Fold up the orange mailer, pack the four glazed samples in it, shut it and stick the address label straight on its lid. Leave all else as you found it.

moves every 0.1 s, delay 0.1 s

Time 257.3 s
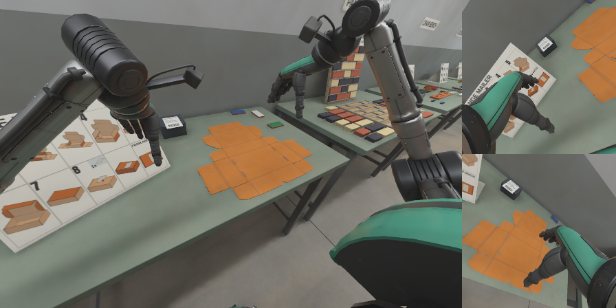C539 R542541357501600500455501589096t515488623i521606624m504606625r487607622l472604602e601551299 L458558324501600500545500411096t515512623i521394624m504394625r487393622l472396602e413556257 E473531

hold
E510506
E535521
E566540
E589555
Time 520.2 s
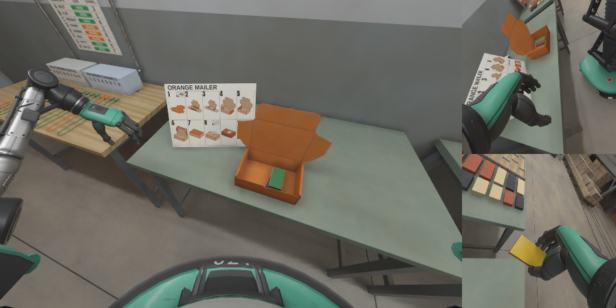C549 R689597261500600500570500428044t515512624i521572625m504570626r487570621l473567609e625520212 L408594344502600499400502492070t514496625i521410626m504411626r487410622l473410609e392568267 E500548

B489506437
B489505443
B491505449
B492505455
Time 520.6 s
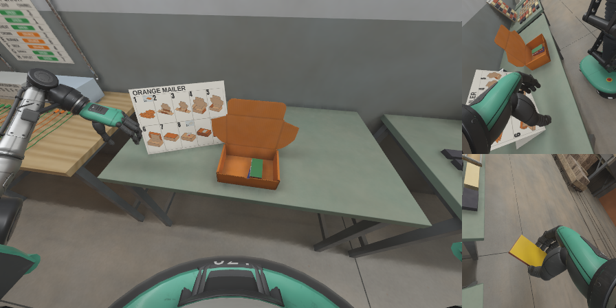C549 R689597261500600500570500428044t515512624i521572625m504570626r487570621l473567609e625520212 L408594344502600499400502492070t514496625i521410626m504411626r487410622l473410609e392568267 E500548

B493504463
B494502470
B496502477
B497501485
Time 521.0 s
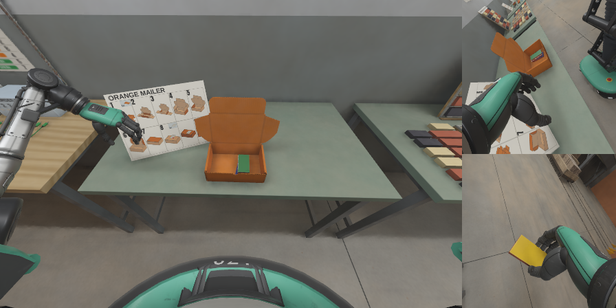C549 R689597261500600500570500428044t515512624i521572625m504570626r487570621l473567609e626520213 L408594344502600499400502492070t514496625i521410626m504411626r487410622l473410609e392568267 E500548

hold
hold
hold
hold
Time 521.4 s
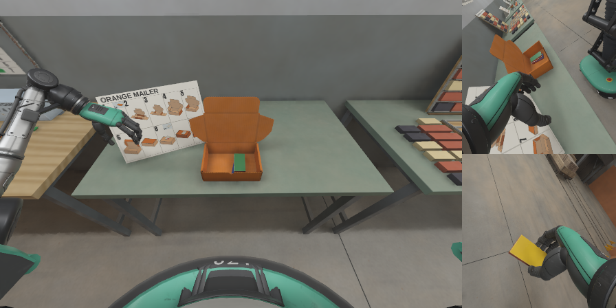C549 R689597261500600500570500428044t515512624i521572625m504570626r487570621l473567609e625520213 L408594344502600499400502491070t514496625i521410626m504411626r487410622l473410609e392568267 E500548

hold
hold
R500501500 L500501500
R500506500e499501503 L500507500e501509501
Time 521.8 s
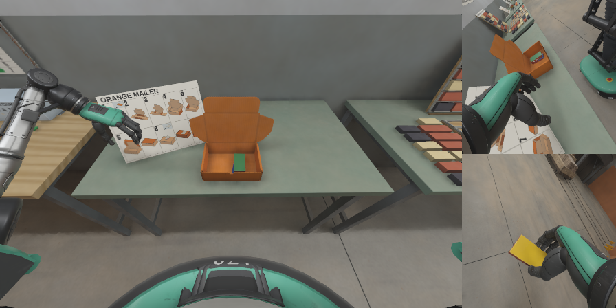C549 R689597261500600500570500428044t515512624i521572625m504570626r487570621l473567609e625520212 L408594344502600499400502491070t514496625i521410626m504411626r487410622l473410609e392568267 E500548

R500515500e499506505 L500516500e501519502
R499522500e498512506 L500524500e501526502
R499525501500500500500e499514507 L500526501e501527501
R500524500e499514507 L500525501e501525501
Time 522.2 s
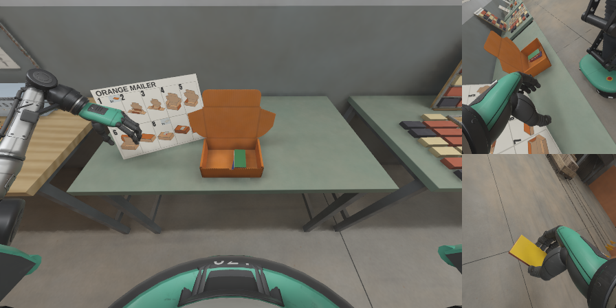C550 R689598259500600500570500428044t515512624i521572625m504570626r487570621l473567609e625516213 L408595342502600499400502491070t514496625i521410626m504411626r487410622l473410609e392568266 E500548

R500519500e498514505 L500520500e500522501
R500517499e498513504 L500517499e499521501
R500518499e498512505 L500518499e499521501
R500516499e497511505 L500516500e499521502
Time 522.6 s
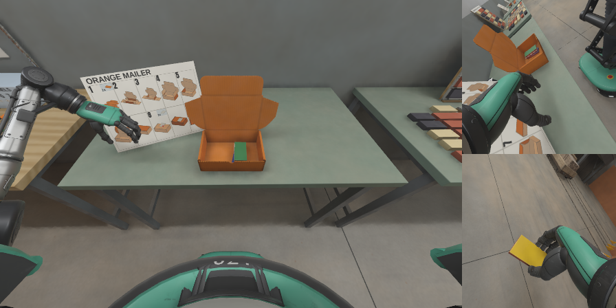C552 R689598257500600500570500428044t515512624i521572625m504570626r487570621l473567609e624513213 L408595340502600499400502492070t514496625i521410626m504411626r487410622l473410609e392569264 E500548

R500510500e496509503 L499510500e498519503
Re497504502 L499502500
hold
hold
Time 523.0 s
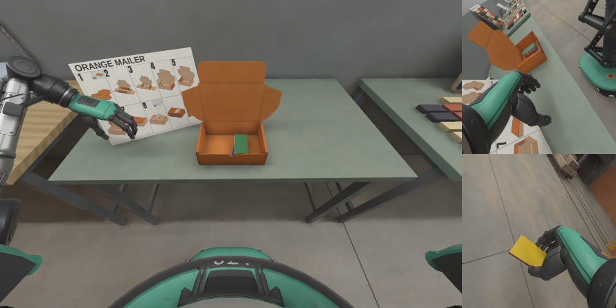C553 R689594254500600500570500428044t515512624i521572625m504570626r487570621l473567609e623509212 L408591337502600499400502491070t514496625i521410626m504411626r487410622l473410609e392570262 E500548

hold
hold
R481496514500487500500
R462493528500474500500
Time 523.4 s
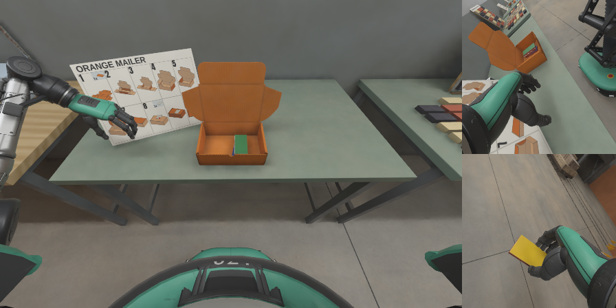C553 R688595255500600500571500430044t515512624i521572625m504570626r487570621l473567609e623509213 L408592338502600499400502491070t514496625i521410626m504411626r487410622l473410609e392570263 E500548

R454490534501469499500
R454490534501469500500
R455491533500469500500
R456492533500468500500 L501500500
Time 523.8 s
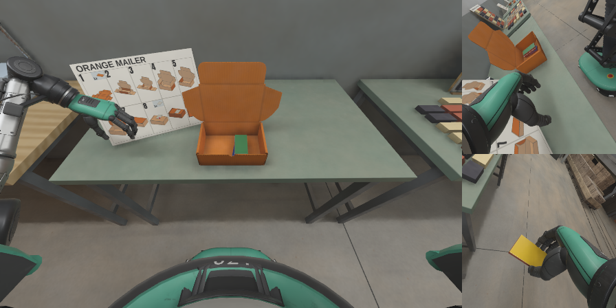C553 R669591270500600500595500468044t515512624i521572625m504570626r487570621l473567609e620503207 L408592338502600499400502491070t514496625i521410626m504411626r487410622l473410609e392570263 E500548

R456492533500468500500
R454492533501469501500
R453492532501469501500
R453493531501469500500
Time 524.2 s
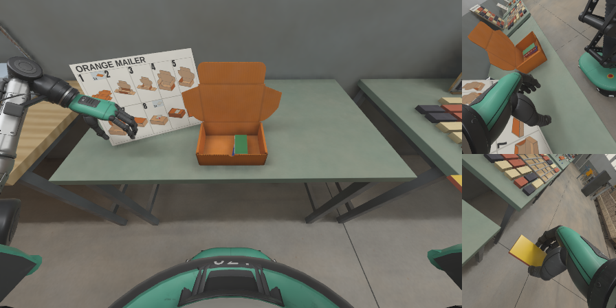C553 R650588284500600500599500515044t515512624i521572625m504570626r487569621l473567609e617500205 L408592338502600499400502491070t514496625i521410626m504411626r487410622l473410609e392570262 E500548

R453494530501468500500
R452495529500468501500
R451496528500469501500
R450497527501469500500
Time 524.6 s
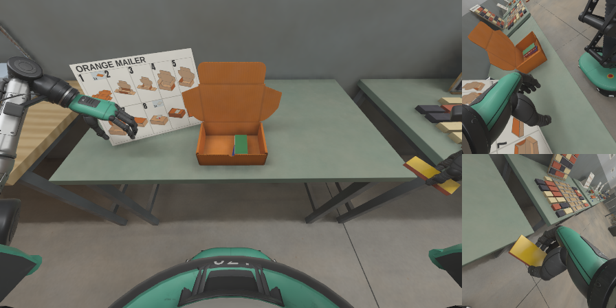C553 R629585297500600500581500558044t515512624i521572625m504570626r487569621l473567609e617500205 L408592338502600499400502491070t514496625i521410626m504411626r487410622l473410609e392570262 E500548

R449498525501468500500
R449499523500468501500
R449500522500469501500
R448500522501469500500
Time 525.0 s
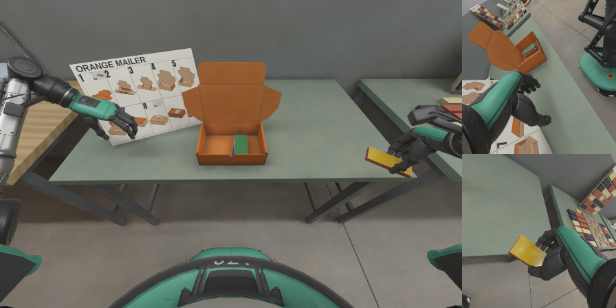C553 R608585308500600500546500589044t515512624i521572625m504570626r487569621l473567609e620504210 L408592338502600499400502491070t514496625i521410626m504411626r487410622l473410609e392570262 E500548

R447501520501469500500
R447502519500469501500i500492499m501482493
R447503518500468501500
R447503519500468501500
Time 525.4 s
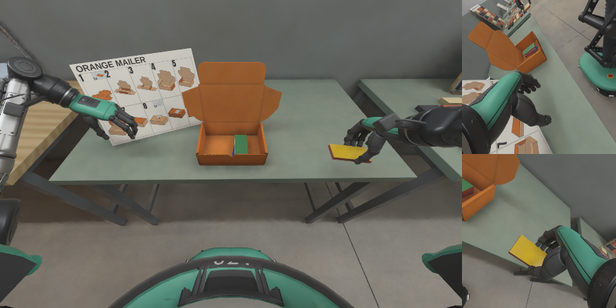C553 R585586317500600500501500600044t515512624i521572625m504570626r487569621l473567609e625512220 L408592338502600499400502491070t514496625i521410626m504411626r487410622l473410609e392570262 E500548

R446503518500469501500
R447503519501469501500
R448503520501469500500
R447504520501468500500e481560550
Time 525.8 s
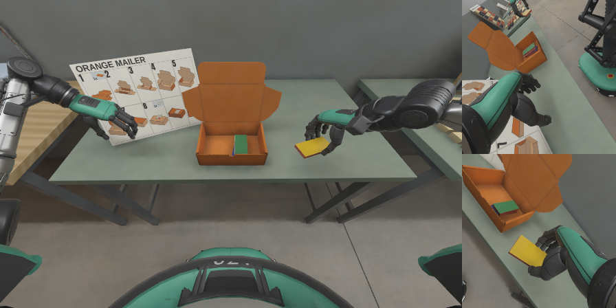C553 R562587325500600500456500590044t515512624i521572626m504570626r487569621l473567609e628535236 L408592338502600499400502491070t514496625i521410626m504411626r487410622l473410609e392570262 E500548

R447504521500468500500e473549552
R447504522500468500500
R448504523501468500500
R449505523501469500500
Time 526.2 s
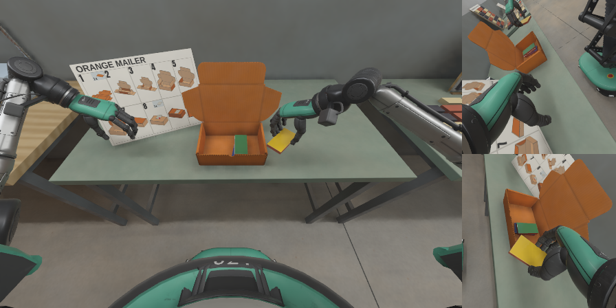C553 R539590335500600499420501559044t515512624i521572626m504570626r487569621l473567609e617557259 L408592338502600499400502491070t514496625i521410626m504411626r487410622l473410609e392570262 E500548

R450506525501469500500
R450508525501469501500
R453513524501469501500
R460521521501471500500
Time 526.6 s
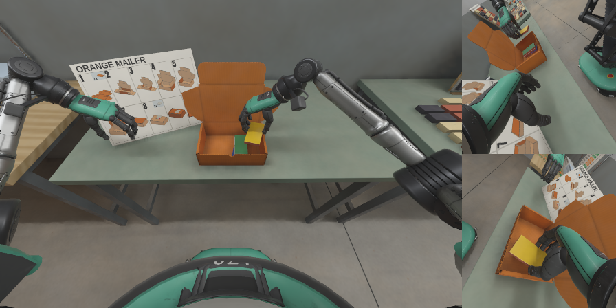C553 R518594345500600499401500517044t515512624i521572626m504570626r487569621l473567609e596564280 L408592338502600499400502491070t514496625i521410626m504411626r487410622l473410609e392570262 E500548

R476529513501482500500
R492533505
R501529500t500531493i499491498m500482492r500495498
R502521499
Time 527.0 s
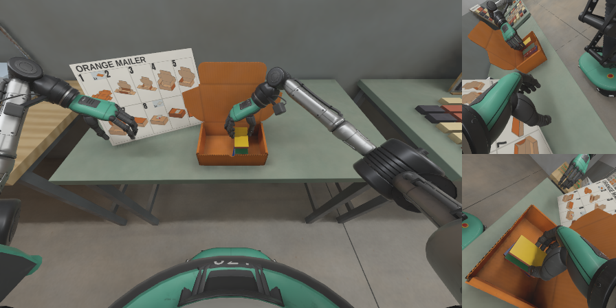C553 R510606350500600499400500495044t515512624i521572626m504570626r487569621l473567609e581566288 L408592338502600499400502491070t514496625i521410626m504411626r487410622l473410609e392570262 E500548

R501514500
R500509500
R500504500
R501501500
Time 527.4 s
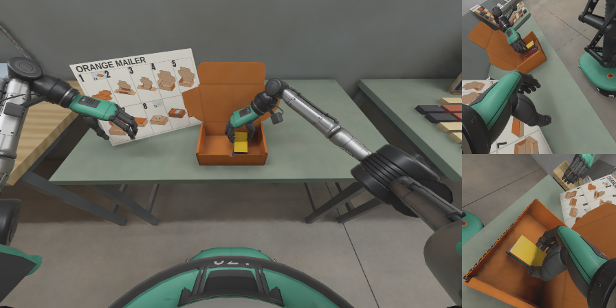C553 R510612350500600500400500495044t516512624i520572625m503570625r487568620l473567609e580568286 L408592338502600499400502491070t514496625i521410626m504411626r487410622l473410609e392570262 E500548

hold
hold
Rt499524496i500494499m501487495r501498500 L515479503499493498500i500501500m500503500r500502500l500502500e492489498
Rt499508500i500498500m501495499r500499500 L530460507498485495500t501497500i500504500m500505500r500504500l500505500e488483499
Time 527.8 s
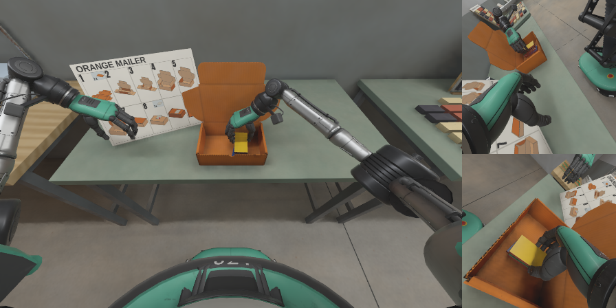C553 R510612350500600500400500495044t516512624i520572625m503570625r487568620l473567609e580569286 L409592338503600498400502490070t514496625i521410626m504411626r487410622l473410609e392570262 E500548

Rt500499500i500501500m500501500r500501500l500501500 L539453508498479493500r500504500l500504500e494489501
Rt500499500i500501500l500502500 L543456509498476491500i500504500m500503500r500504500l499500499
Rt500499500i500502500m500502500r500502500l500503500 L544457509499475490500t500497500i500504500r500503500l499497498
Rt500499500i500503500m500502500r500503500l500503500 L545461509499476490500l499497498
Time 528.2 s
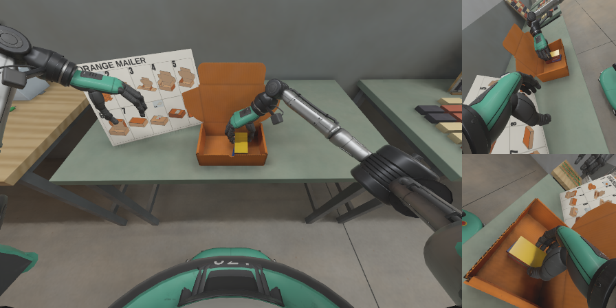C553 R510612350500600500400500495048t516509624i520573626m504571625r487570621l473568609e580569286 L426572342513599498409511460063t515493625i521415626m504416626r488415622l474418611e389566263 E500548

Rt500496500i500507500m500507500r500508500l500507500 L546463511500476490500t500501500i500499500l499492498
Rt500493500i500512500m500514500r500514501l500517500 L548466514501476490500t500496500i500502500m500502500
Rt499493500i500513500m500515500r500515501l500520499 L549470517503476490500t500499500i500501500m500501500l499495499
R500496500t499497500r501512500 L551473519503476491500t500497500m500501500l499503500
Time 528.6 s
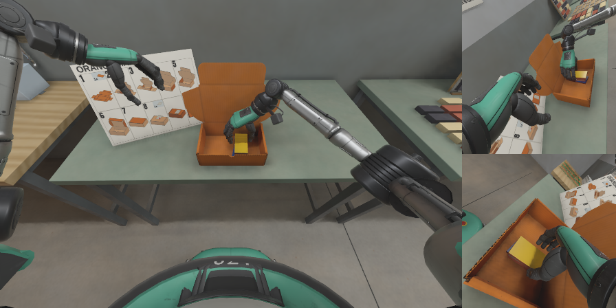C553 R510612350500600500400500495064t516504625i520583626m504582626r487581621l472582610e580569286 L447557347527596505431522431059t515490625i521417626m504417626r488416622l473411609e393567267 E500548

R500477499t499501500r501506500 L551476521504476491500t500500499
R502457497 L552479523505476491500
R511455487i501500500r500501500e519486499 L552482525506476492500
R521467478e530491490 L553485526507478493500m500499500
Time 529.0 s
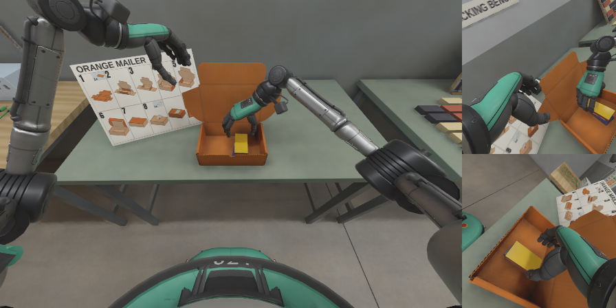C553 R510600349500600501400500495071t515504625i520589626m504589626r488590622l473592608e581566287 L469547357535592520463533413057t515489624i521417626m504418626r488416622l472415610e401567276 E500548

R533486477500502500500 L554490528506483495500
R540502484499503500500 L553497528504488498500
R540514495499503500500 L546508524
R534521503499503500500 L535519518501498500500
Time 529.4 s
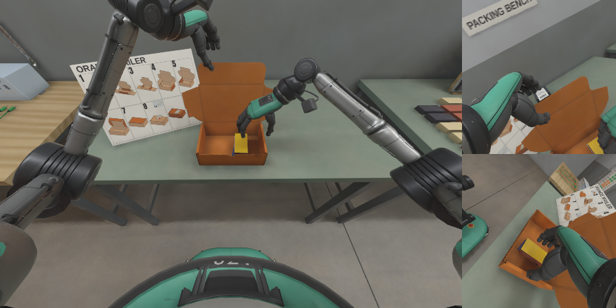C553 R524596341500600501400500498070t515504625i521589626m504589626r488590621l473592608e595564281 L491543369534588534485540410058t515490624i521417626m504417626r488416622l472415610e418566288 E500548

R519527504 L519524511
R506530501 L507522504
R499527500 L501514500
R499520499
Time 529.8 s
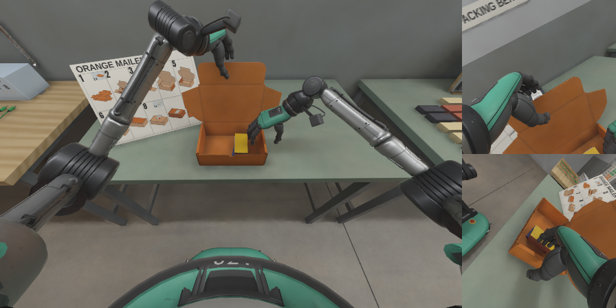C553 R532607342500600500400500501070t515504625i521589626m504589626r488590621l473592608e599567275 L499552372534588534485541410058t515490624i521417626m504417626r488416622l472415610e425569289 E500548

R500510500 L500501500
hold
hold
hold
Rt500502500i500499500m500497500r500497500l500498501 Lt500496501i500502500m500503500r500503500l500502500
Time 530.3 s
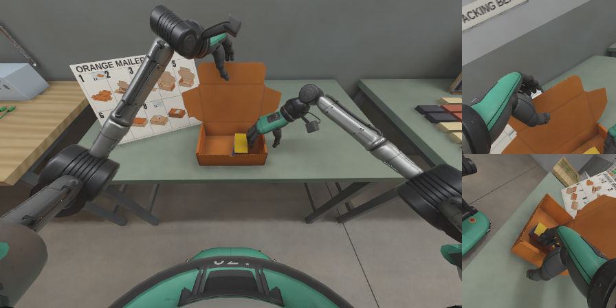C553 R531611342500600500400500501070t515504625i521589626m504589626r488590621l473592608e598569275 L499553373534588534485541410058t515490624i521417626m504417626r488416622l472415610e425569288 E500548

Rt500504500i500497500m500495500r500495500l500496501 Lt500494501i500504500m500505500r500505500l500504500
Rt500504500r500495500l500496501 Li500504500m500506500
Rt500504500i500497500m500495500r500495500l500497500 Lt500496500i500505500m500506500r500505500l500503500
Rt500504500i500496500m500495500r500495500l499500499 Lt500496500i500505500m500506500r500505500l500503500
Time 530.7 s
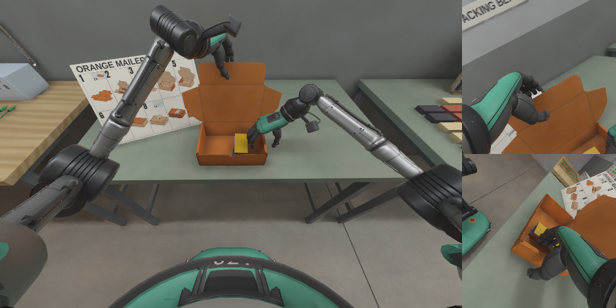C553 R531611342500600500400500501063t515507625i521586626m504584626r488585621l473585610e598569275 L499553373534588534485541410048t515484625i521421626m504422626r488421622l472419610e425569288 E500548

Rt500504500m500495500r500495500l499502499 Lt500496500i500506500m500506500r500506500l500504500
Rt500504500i500496500m500495500r500495500l499503498 Lt500496500i500506500m500506500r500506500
Rt500504500i500496500m500494500r500495500l499503498 Lt500495500i500506500m500506500r500506500l500504500
Rt500504500i500496500m500494500r500495500l499504498 Lt500495500i501506500m500506500r500506500l500504500
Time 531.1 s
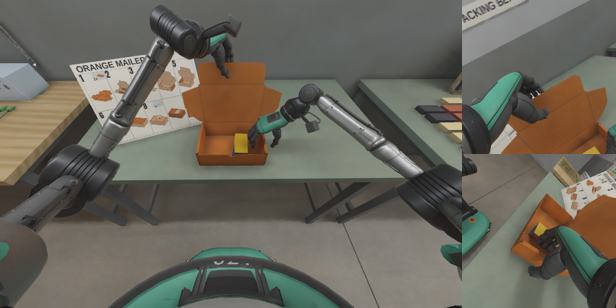C553 R532611342500600500400500501053t515512625i521582626m504578626r488579621l473583611e598569275 L499553373534588534485541410036t516480625i520429626m504430626r488428622l472423610e425569288 E500548

Rt500504500i500495500m500494500r500495500l499508498 Lt499495500i501506500m500506500r500506500l500504500
Rt500504500i500495500m500494500r500495500 Lt499495500i500506500m500506500r500506500l500504500
Rt500504500i500494500m500494500r500495500 Lt500494500i500506500m500506500r500506500l500504500
Rt500505500i500494500m500494500r500495500 Lt500494500i500506500m500506500r500506500l500504500
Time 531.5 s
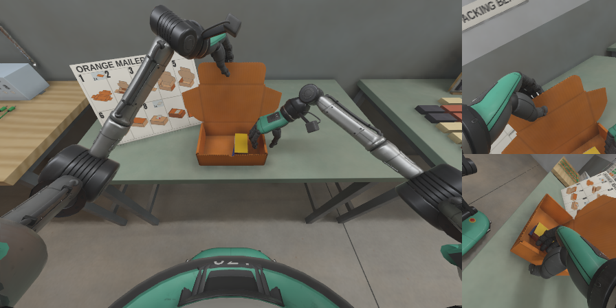C553 R532611342500600500400500501041t515517625i521576626m504570626r488572621l473589609e598569275 L499553373534588534485541410022t515474625i521436626m504437626r488436622l472428610e425569288 E500548

Rt500505500i500493500m500494500r500495500 Lt500494500i500507500m500506500r500506500l500505500
Rt500505500i500493500m500494500r500495500 Lt500494499i500507499m500506499r500506499l500505500
Rt500505500i500493500m500494500r500495500 Lt500494499i500507499m500506499r500506499l500506500
Rt500505500i500493500m500494500r500495500 Lt500495500i500507500m500506500r500506500l500506500
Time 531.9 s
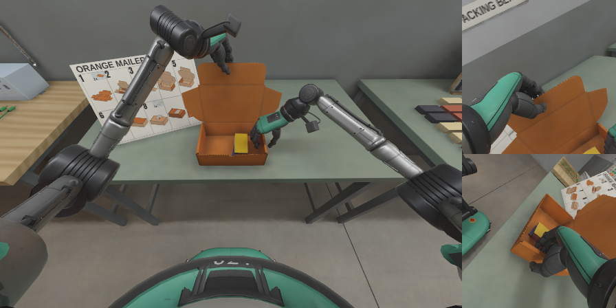C553 R532611342500600500400500501028t515522625i521567626m504563626r488566622l472590609e598569275 L499553373534588534485541410007t515466624i521444626m504445625r488443622l472434610e425569288 E500548

Rt500505500i500493500m500494500r500495500 Li500504500l500506500
Rt500505500i500493500m500494500r500495500 Lt500495498i499504498m500501499r500506500l500508500
Rt500505500i500493500m500494500r500495500 Lt502482492i499511494m501503497l500511500
Rt500505499i500493499m500498499r500495500 Lt504468485i498515492m501505496
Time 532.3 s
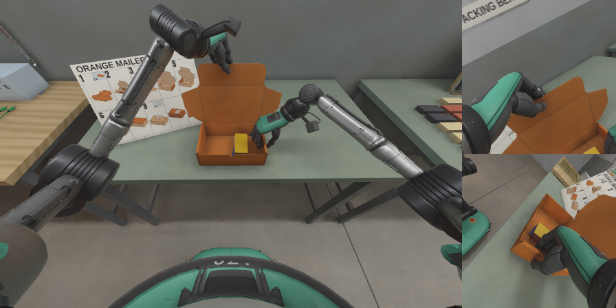C553 R531611342500600500400500500014t515528625i521559626m504556626r488560622l472590609e598569275 L499553373534588534485541410003t515466625i521447626m504449625r487450622l472443610e425569289 E500548

Rt500505500i500493499r500495500 Lt504467483i499517490m501506496
Rt500504500i500496500r500495500 Lt503470485i499519491m500508496r500501500l500502499
Rt500501500i500499499r500495500 Lt503472486i502520491l500502499
Rt501511496i499492496m501495498r500496499 Ll500501500
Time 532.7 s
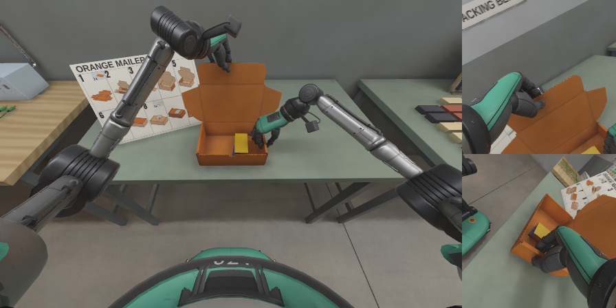C553 R531611342500600500400500500008t515532625i522554627m504555626r488555622l472590609e598569275 L499553373534588534485541410000t516460623i519446625m504449624r487452622l472450609e425569288 E500548

Rt502524490i498486493m501492496r500496498l500499500 Lr500501500
Rt504533484i498481491m501490495r501494497
Rr501495498l501498500
Rl501498501
Rt503530486l500497501
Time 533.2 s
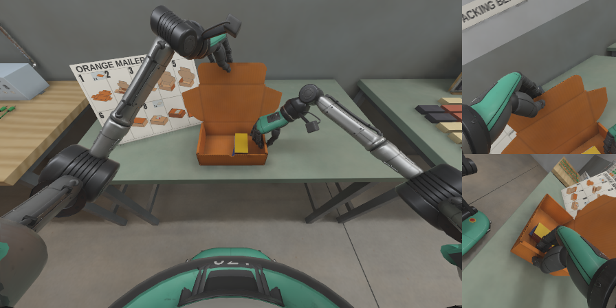C553 R532611342500600500400500500004t516535624i521553625m504554625r488554622l472589609e598569275 L499553373534588534485541410000t516460623i520446626m503450624r487452622l472451609e425569288 E500548

Rl500498500
Rl501500500 Lt501473486i499521490m502509495
Rm500491496l500501500
hold
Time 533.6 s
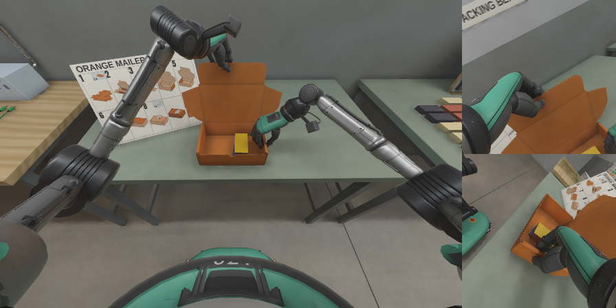C553 R532611342500600500400500500004t516535624i521553625m504554625r488554622l472587610e598569275 L499553373534588534485541410000t516460623i521446626m504450624r487452622l472451609e425569288 E500548

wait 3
L500498499
hold
Lt500473487i498520490
hold
hold
L499500495508500500500
L499502490515500500500
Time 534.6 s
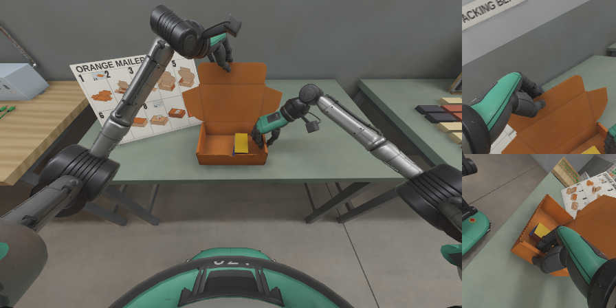C553 R531611342500600500400500500004t516535624i521553625m504554625r488554622l472587610e598569275 L499553373534587535486542410000t516460623i521447626m504450624r487452622l472451609e425569288 E500548

Rr501494497l501501500 L500503487517500500500
L500503486518500500500
L500505486518501500500
L500507486517501500500t499474487i499521489
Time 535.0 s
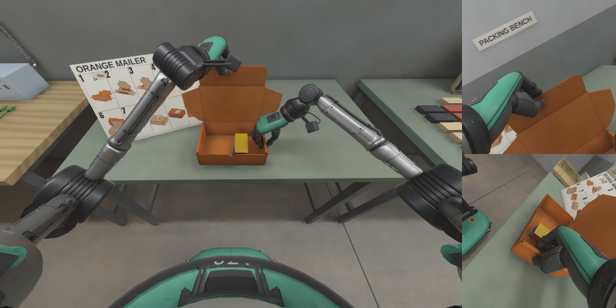C553 R531611342500600500400500500004t516535624i521553625m504554625r488553622l472588610e598569275 L499554368534575557486563424000t516460623i521446626m504450624r487452622l472451609e420577281 E500548

L500509485515500500500
L500512485512500500500
L500515487509500500500t498475488i499523489m501510494r501505497
L500519490507500500500t498476489m501511494l501502499
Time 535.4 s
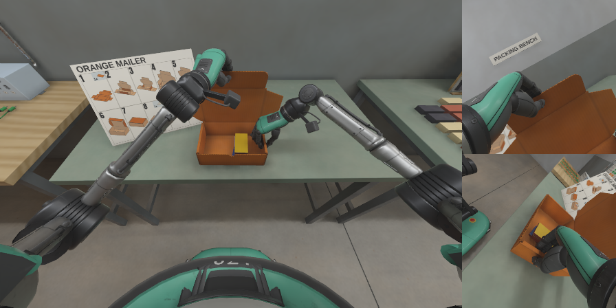C553 R531611343500600500400500500004t515535624i521553625m504554625r488553622l473587610e598569275 L499555362534562571486578439000t516458622i520445626m504449624r487452622l472451610e417585271 E500548

L501523493505500500500
L501527495505500501500t503473486i498521491m500509496
L501528498505500501500
L501526500505500500500e505513480
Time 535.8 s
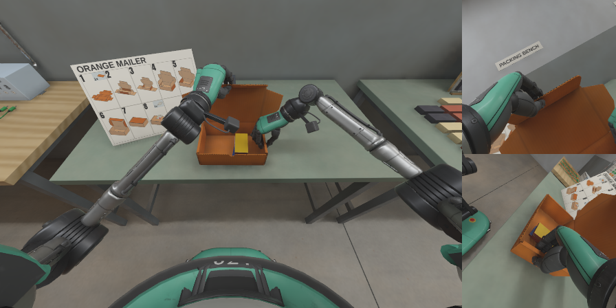C553 R532611343500600500400500500004t515535624i521553625m504553625r488553622l473587610e598569275 L499560358535553577486584448000t516460623i520447625m504449625r487451622l473452609e417591262 E500548

L501525501504500500500t504470484i501517492e507511482
L501525501502500500500e508510484
L501520502i501515493r502507497
Lt504469484i500517492r502507497
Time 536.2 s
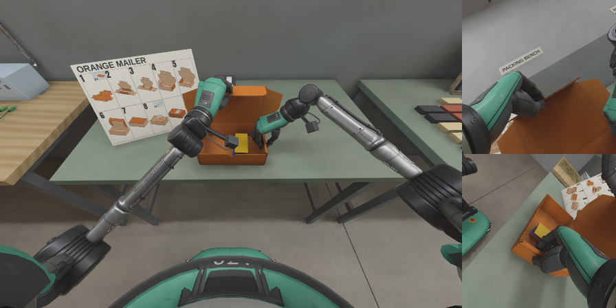C553 R532611343500600500400500500004t515535624i521553625m504554625r488553622l473587610e598569276 L499566357534546582485589457000t515461624i519448625m503447625r486449623l473453609e419596255 E500548

L501515505
hold
hold
Lt500492496i499500500m500501500r500501500
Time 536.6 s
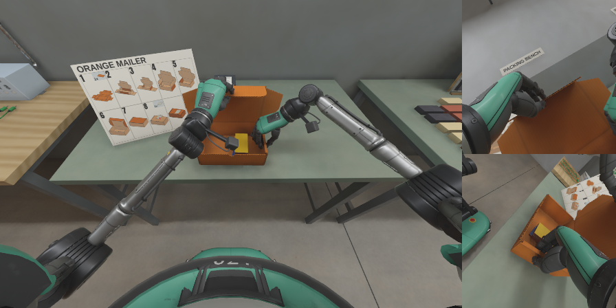C553 R532611343500600500400500500004t515535624i521553625m504554625r488553622l473587610e598569276 L498566358534545583485589458000t516462624i524448625m504446625r487449623l473453609e420597254 E500548

Lt498519501i499500500r500501500
Lt496531502i500501500r500501500
Lt494537500
Lt495530498r501504498
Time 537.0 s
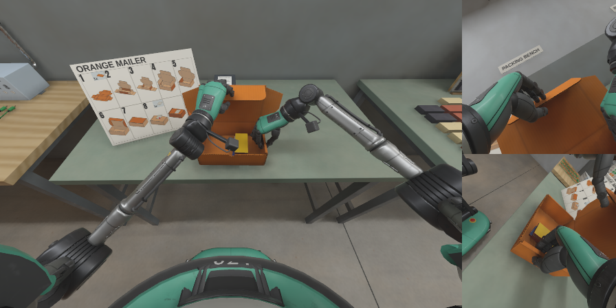C553 R532611342500600500400500500004t516535624i521553625m504553625r488553622l473587610e598569275 L499568358534547581485588455023t513484626i523448625m503445626r486446624l473453609e420597253 E500548

Lt497519497m500502499
Lt498511498m500501499
Lt499505499
Lt500501500
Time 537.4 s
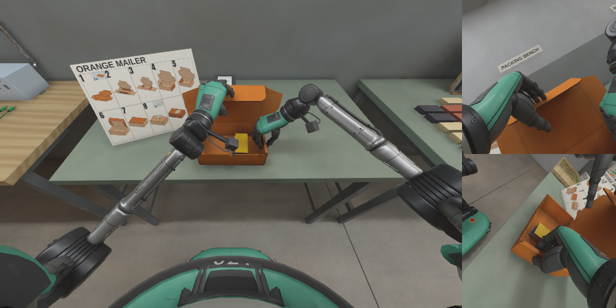C553 R532611342500600500400500500004t516535624i521553625m504553625r488553622l473587610e598569275 L499568358534548581485588455048t509510623i524449625m503446626r486446623l473453609e420596254 E500548

hold
hold
L500509503496496501500r501505498
L501514504493493503500m500500501
L500516507490494503500
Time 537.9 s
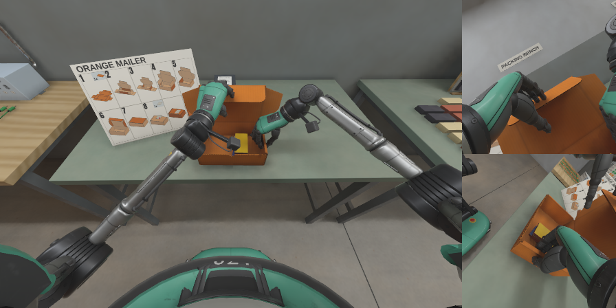C553 R531611342500600500400500500004t516535624i521553625m504554625r488553622l473587610e598569275 L499570358531550581485586452048t509510623i524449625m503445625r486445624l473453609e420597254 E500548

L499516509489496502500m500501500r501503499
L499515510489498501500
L500513511490499500500
L500512512491500500500
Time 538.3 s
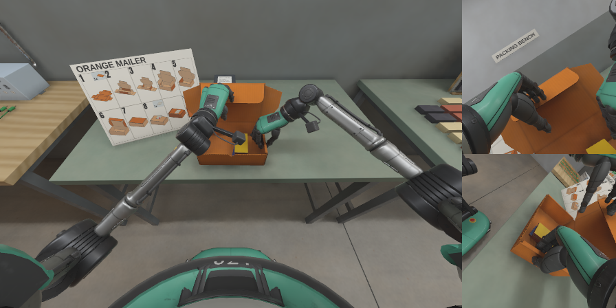C553 R532611342500600500400500500004t516535624i521553625m504554625r488553622l473587610e598569275 L499575361526561575485579440048t509510623i524449625m503446626r487447623l473453609e422595258 E500548

L500509512493500500500
L499506508495500499500
Lr500501500
hold
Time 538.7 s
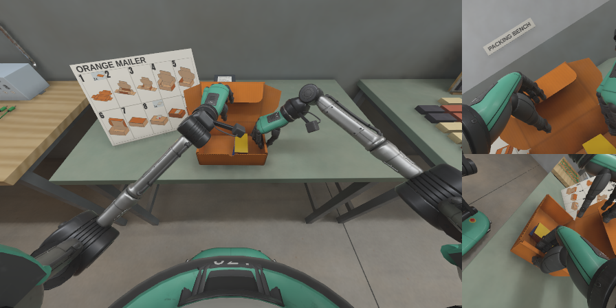C553 R531611342500600500400500500004t516535624i521553625m504554625r488553622l473587610e598569275 L499578364526567569486573434048t509510623i524449625m503446626r487448622l473453609e422593262 E500548

L500500501500500500500
Rt502523490i499487494m501494497r500495498 L499498497t504484502i500487501m500486500r499484501l497490502
Rt501508497i500495498m500498499r500498499 L496489480t506478502i498474501m501475500r499467498l498469501
Rt500499500i500501500m500501500r500501500 L490477465t505479500i498476500r500465497e481498489
Rt500499500r500502500l500502500 L482463470497502498500t503489499i498484499r503477496
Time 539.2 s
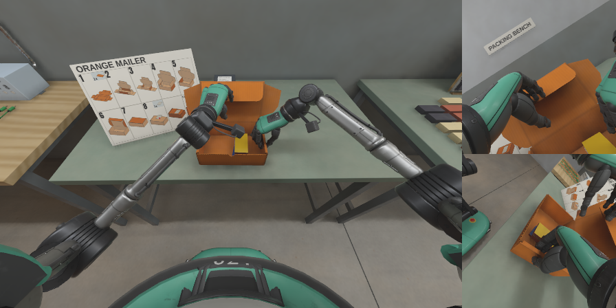C553 R531611342500600500400500500005t516534624i522553625m504554625r488553622l473587610e598569275 L498576361526567569486573434046t512496625i524437626m503434626r486435623l470441611e420594260 E500548

Rt500499500i499502500m500502500r500502500l500502499 L475453487493505495500i499494499m500495499r502495499l502491499
Rt500499500i500502500m500502500r500503500l500503499 L471448503487508491500r501505502
Rt500495500i500507500m500507500r500507500l501504499 L469448513482510487500m500499500r499507502
Rt500489500i500514500m500512500r500511500l500510496 L466449517480511484500
